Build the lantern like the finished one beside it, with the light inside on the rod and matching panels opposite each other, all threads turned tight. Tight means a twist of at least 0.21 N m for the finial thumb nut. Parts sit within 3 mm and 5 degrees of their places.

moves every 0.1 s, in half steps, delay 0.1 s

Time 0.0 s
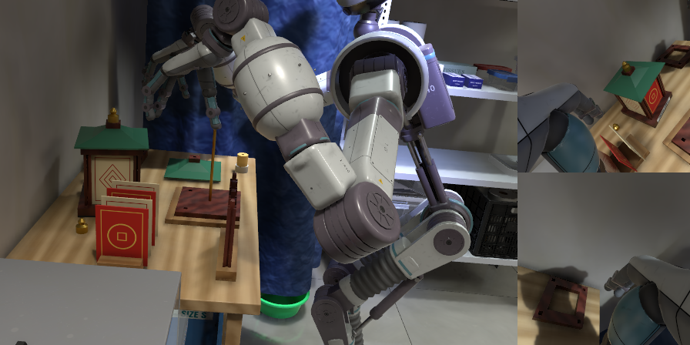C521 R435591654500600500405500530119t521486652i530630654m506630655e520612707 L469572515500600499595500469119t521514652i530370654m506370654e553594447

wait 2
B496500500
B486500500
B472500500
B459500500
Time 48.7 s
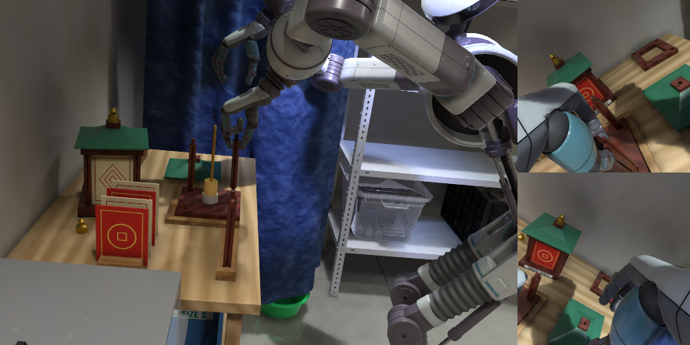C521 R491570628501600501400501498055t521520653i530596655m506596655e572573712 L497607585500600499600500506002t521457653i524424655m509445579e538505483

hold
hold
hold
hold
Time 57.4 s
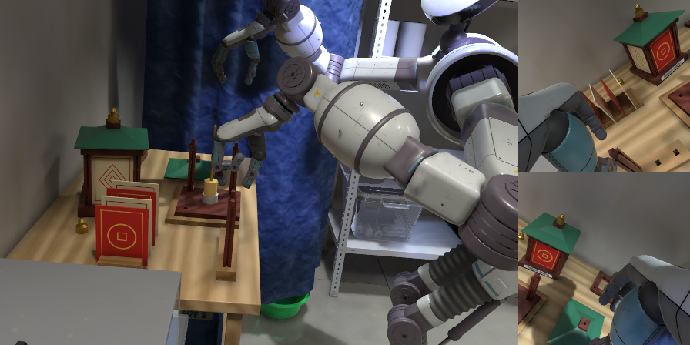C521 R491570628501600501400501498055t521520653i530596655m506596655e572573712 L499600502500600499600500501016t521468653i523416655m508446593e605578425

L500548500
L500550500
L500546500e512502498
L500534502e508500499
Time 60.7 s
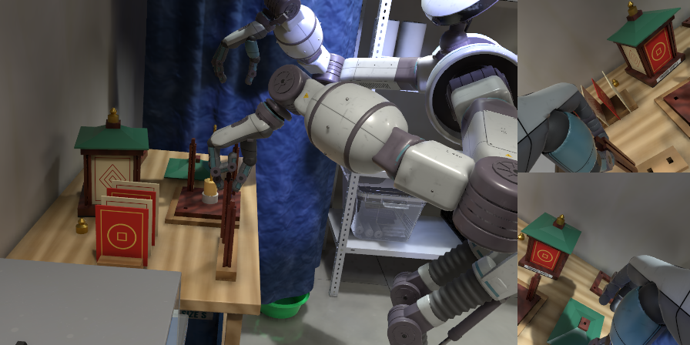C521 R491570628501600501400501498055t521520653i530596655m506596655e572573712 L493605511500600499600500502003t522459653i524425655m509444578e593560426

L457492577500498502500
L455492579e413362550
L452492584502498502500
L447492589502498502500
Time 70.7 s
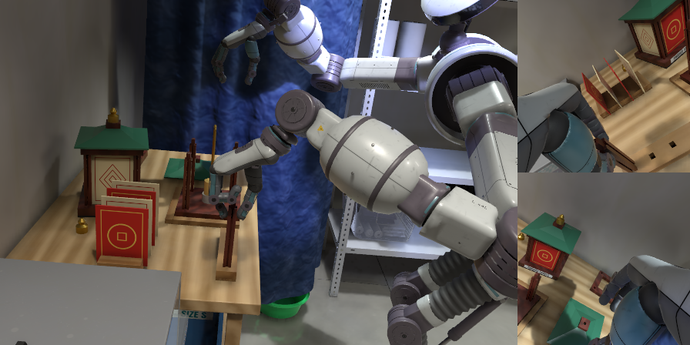C521 R491570628501600501400501498055t521520653i530596655m506596655e572573712 L499613490500600499600500502005t521461653i524425656m509446593e616591427

Lt500497499i500504498
Lt501494498i501507497m500500497
Lt501491497i502510497m500501496
hold
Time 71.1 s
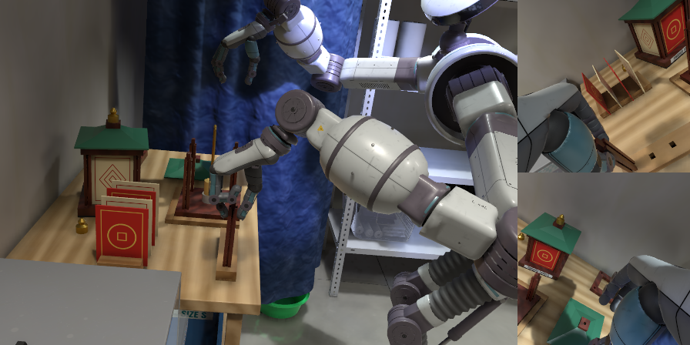C521 R491570628501600501400501498055t521520653i530596655m506596655e572573712 L499613490500600499600500502003t521460653i524427655m509446590e616591427

Lm500500496
Lm500500496
Lm500500496
Lm500500496
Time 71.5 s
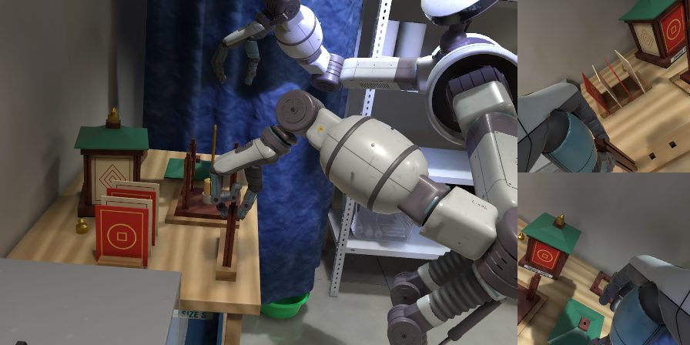C521 R491570628501600501400501498055t521520653i530596655m506596655e572573712 L499613490500600499600500502003t521460653i525427655m509447586e616591427

hold
L500490500m500500496
L500470500
L499460516
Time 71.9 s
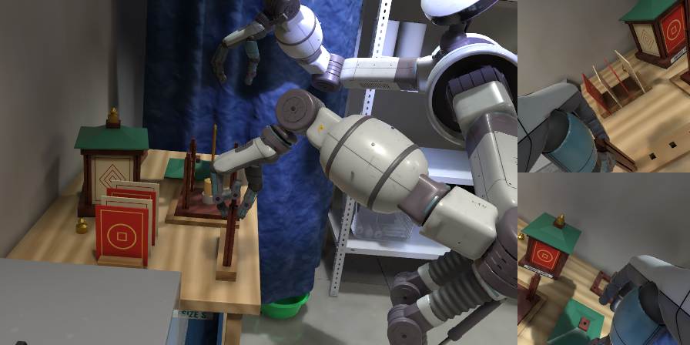C521 R491570628501600501400501498055t521520653i530596655m506596655e572573712 L499611489500600499600500502003t521460653i525427655m509446581e615591427

L500462545m500499498
L499474575
L497482598500498502500
L497488610t502492498m500499499
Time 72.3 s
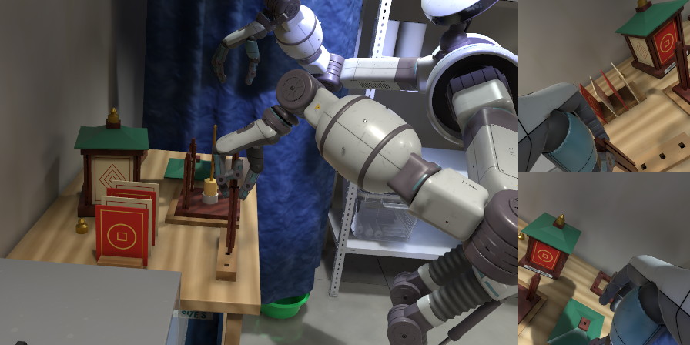C521 R491570628501600501400501498055t521520653i530596655m506596655e572573712 L498605503500600499600500502003t521460653i525427655m509445579e605580426

L498490612
L499490608500498500500
L500492600
L499492596502498502500e418350539
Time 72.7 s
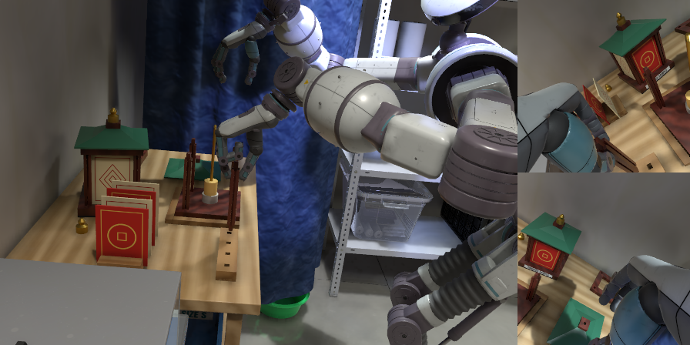C521 R491570628501600501400501498055t521520653i530596655m506596655e572573712 L498603524499600498600501504004t522460653i525427655m509445578e587549428

L498492600e413370556
L499496606e406378574
L497502606502498500500e405384584
L499512598e412408589
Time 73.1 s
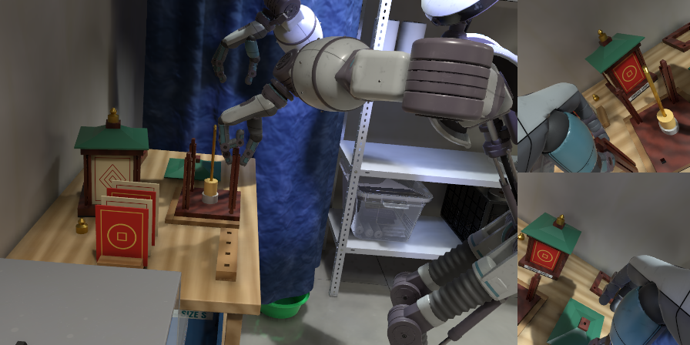C521 R491570627501600501400501498055t521520653i530596655m506596655e572573712 L498602545499600499600501505004t522460653i525427655m509445578e568522442

L501522571e435450567
L501526538
L500520510502500502500
L500506500
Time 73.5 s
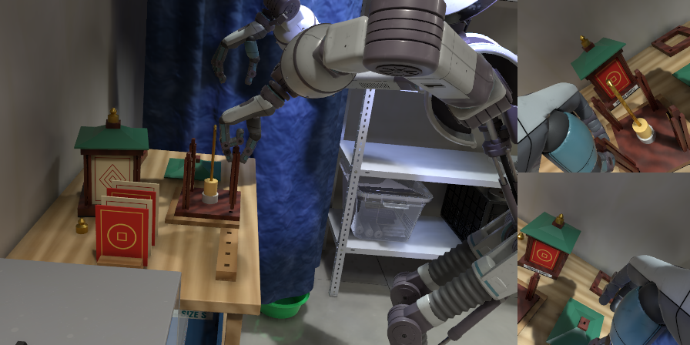C521 R491571628501600501400501498055t521520653i530596655m506596655e572573712 L498607555499600499600501506004t522460653i525427655m509445578e558515452

hold
hold
hold
hold
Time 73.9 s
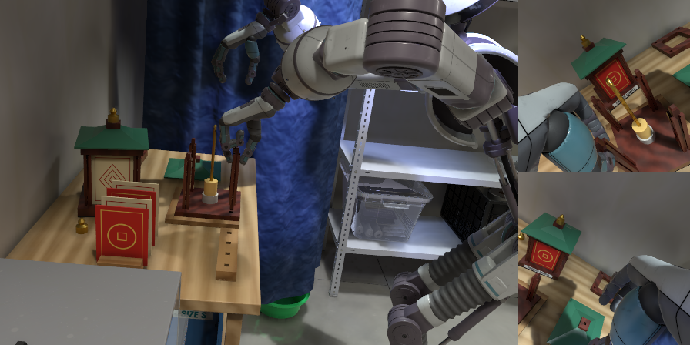C521 R491570628501600501400501498055t521520653i530596655m506596655e572573712 L498607555498600500600502506004t522460653i525427655m509445578e559516452

hold
hold
L500500500
hold
hold
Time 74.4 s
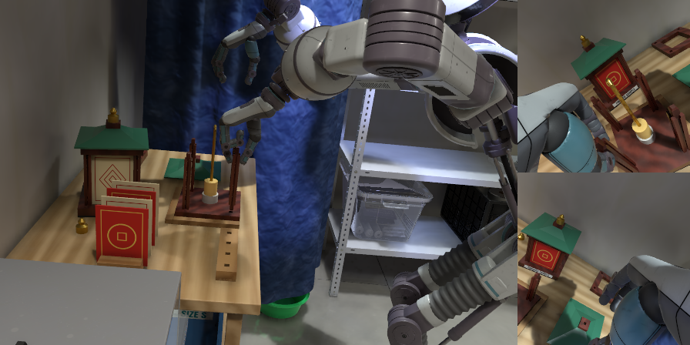C521 R491570628501600501400501498055t521520653i530596655m506596655e572573712 L498607555498600500600502506004t522460653i525427655m509445578e559516452

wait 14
L498500500498498500500
L496502499498494498500
L496506501
L498510500
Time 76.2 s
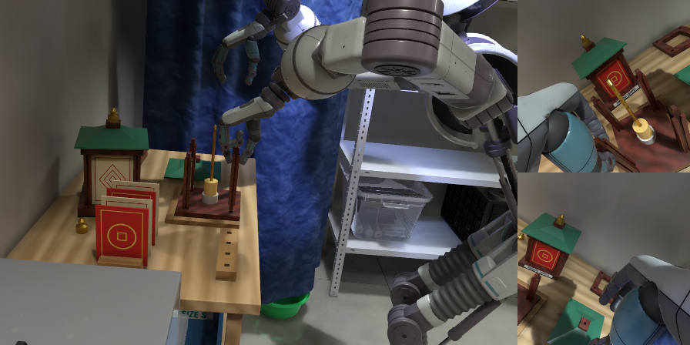C521 R491570628501600501400501498055t521520653i530596655m506596655e572573712 L497607555499600499600501508004t522460653i525427655m509445578e557515453

L500512500
L502512498
L502512500
L500512500
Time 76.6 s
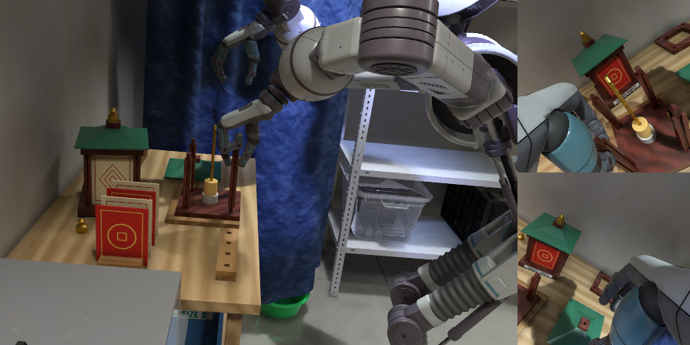C521 R491570628501600501400501498055t521520653i530596655m506596655e572573712 L497610555499600499600501508004t522460653i525427655m509445578e556515454

L500512500
L500512500
L500512500
L500508500
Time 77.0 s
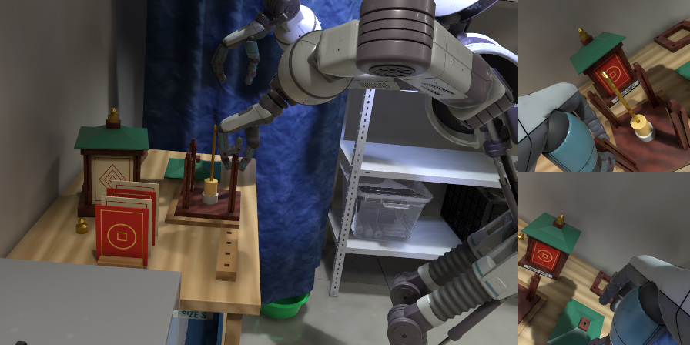C521 R491570628501600501400501498055t521520653i530596655m506596655e572573712 L497612555499600499600501508004t522460653i525427655m509445578e556516454

L500504500
hold
hold
hold
Lt502493499i500507498
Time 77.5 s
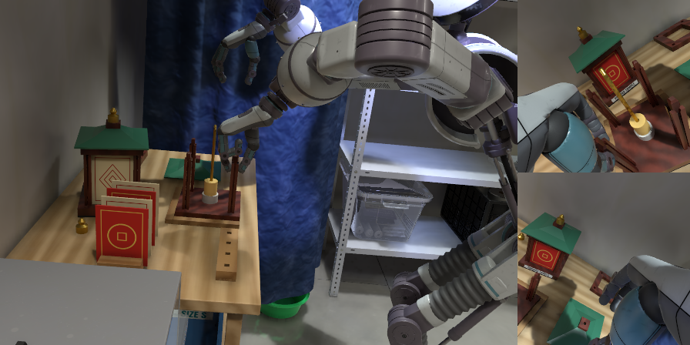C521 R491570628501600501400501498055t521520653i530596655m506596655e572573712 L497613555499600499600501508004t522460653i525427655m509445578e555516454

Lt501497499i500503499
Lt500500499i501500500
Lt500501500i501499500
Li500499500
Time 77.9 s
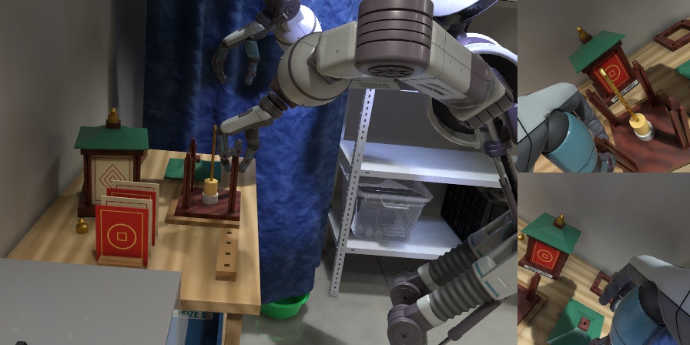C521 R491570628501600501400501498055t521520653i530596655m506596655e572573712 L497613555499600499600501508006t522461652i525425655m509445578e555516454

Lt500501500
Lt500502500i499498500
Lt500506500i499493500m500500502
Lt500506501i499492500
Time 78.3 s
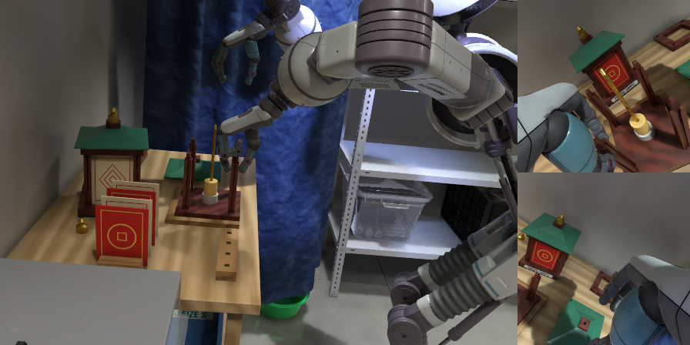C521 R491570628501600501400501498055t521520653i530596655m506596655e572573712 L497613555499600499600501508012t522466653i524421655m509445579e555516454

Lm500501509
Lt500501500i499497500m500500507
Lm500500508
Lm500499504
